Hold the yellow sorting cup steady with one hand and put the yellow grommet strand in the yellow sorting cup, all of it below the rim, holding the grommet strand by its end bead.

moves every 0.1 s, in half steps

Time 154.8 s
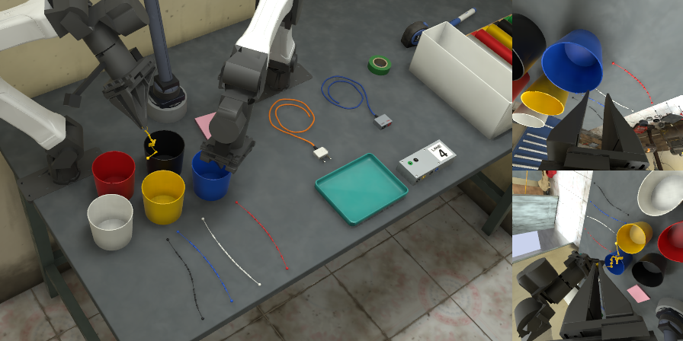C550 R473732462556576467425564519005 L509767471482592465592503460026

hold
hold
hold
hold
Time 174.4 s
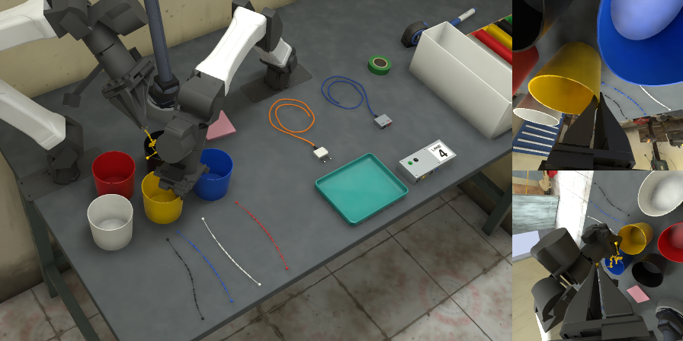C550 R473732462557575467425564518005 L484775458476587456593507464004

L498498500500500500506
hold
hold
hold
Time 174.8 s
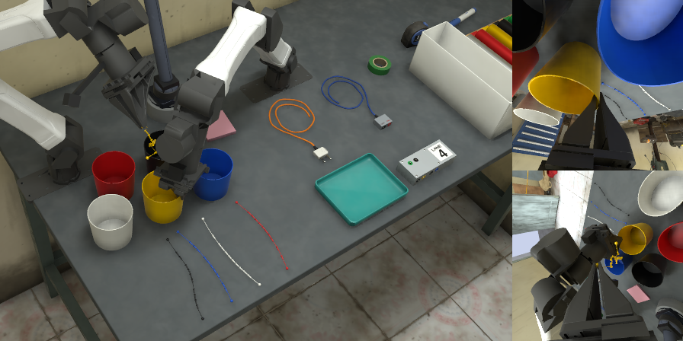C550 R473732462557575467425564518005 L484775458476587456593507464005

hold
hold
hold
hold
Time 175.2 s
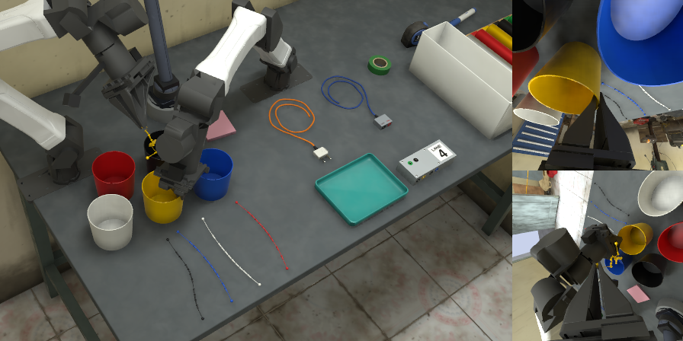C550 R473732462557575467425564518005 L484775458476587456593507464005

hold
hold
hold
hold
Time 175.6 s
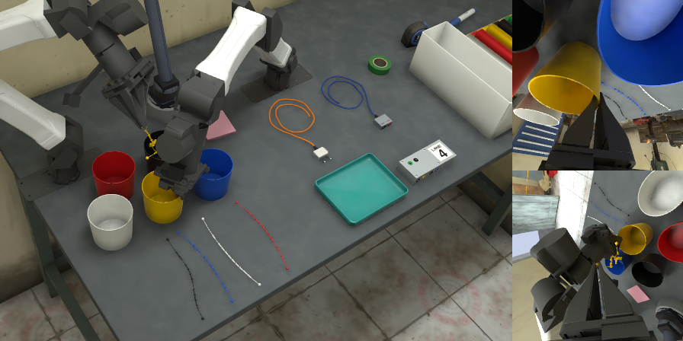C550 R473732462557575467425564518005 L484775458476587456593507464005

hold
hold
hold
hold
